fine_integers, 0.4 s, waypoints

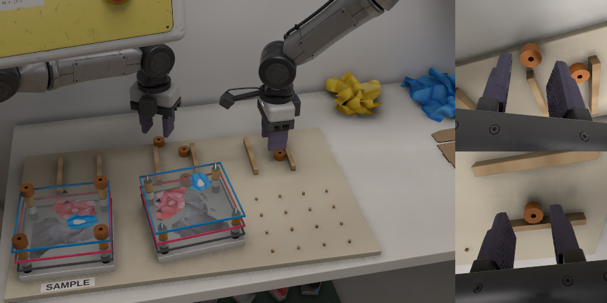R 173 -398 868, 0 0 -100, 99 -13 0, 38. L 307 -181 860, 0 0 -100, -61 -79 0, 39. Base. Camera -801 46 1628, 76 -26 -60, -33 -94 0
17324,-39832,86847,-23587,-20733,-75,3842,30660,-18126,86017,29733,-10142,-53,3900,0,0,0

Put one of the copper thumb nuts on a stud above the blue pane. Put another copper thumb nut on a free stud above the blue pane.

17265,-39885,83374,-23602,-20744,-57,3842,30615,-18094,83402,29731,-10150,-59,3900,1,4,1
